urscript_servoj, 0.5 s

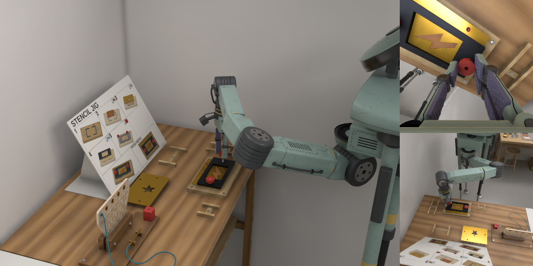R joints -57 108 80 109 69 94 -97, 676 -8 75, 0 0 -100, 67 -74 0, 28. Torso joints 569. Base. Camera -104 1495 1048, 44 -76 -47, -86 -51 1
servoj([-0.9876, 1.8926, 1.3929, 1.8995, 1.2067, 1.6323, -1.6847])
rq_move(196)
set_torso([0.569])
set_base([0.000, 0.000, 0.0000])

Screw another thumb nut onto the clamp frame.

servoj([-0.9883, 1.8809, 1.4109, 1.9116, 1.2229, 1.6167, -1.6886])
rq_move(212)
set_base([0.000, 0.000, 0.0001])
